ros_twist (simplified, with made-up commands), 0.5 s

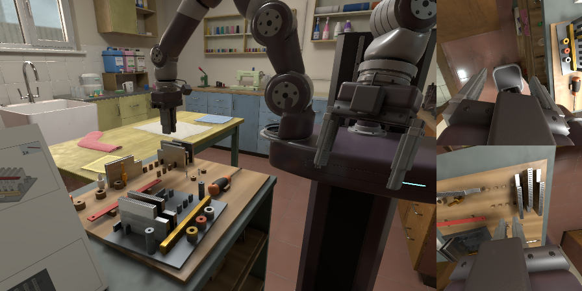R 75 -557 156, 1 1 -100, -100 2 -1, 16. L 287 -39 214, 27 -11 -96, -40 -92 0, 94. Base. Camera 678 -71 365, -84 -43 -33, -46 89 1

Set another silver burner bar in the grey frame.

right_twist: {linear: {x: -0.054, y: -0.033, z: -0.083}, angular: {x: 0.00, y: 0.00, z: -0.02}}
right_gripper: {position: 0.016}
left_twist: {linear: {x: -0.001, y: 0.000, z: 0.000}, angular: {x: 0.00, y: 0.00, z: 0.00}}
left_gripper: {position: 0.094}
cmd_vel: {linear: {x: 0.000, y: 0.000}, angular: {z: 0.000}}
